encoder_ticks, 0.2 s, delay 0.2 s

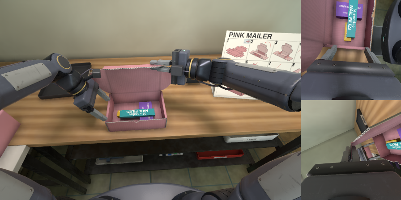R joints -7 11 -3 107 78 51 -8, 491 -41 227, 42 89 -16, -33 -1 -94, 8. L joints -17 12 -17 101 11 67 -93, 418 157 82, 1 -45 -89, -100 -2 0, 90. Torso joints 329. Base. Camera 48 -5 540, 66 -4 -75, -5 -100 0
1967,2170,2015,3270,2931,2626,1957,8,1856,2187,1857,3201,2177,2805,992,90,329,0,0,2048

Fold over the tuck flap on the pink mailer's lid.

2039,2255,2036,3344,3181,2779,1302,9,1855,2193,1856,3211,2169,2791,992,90,328,0,0,2048
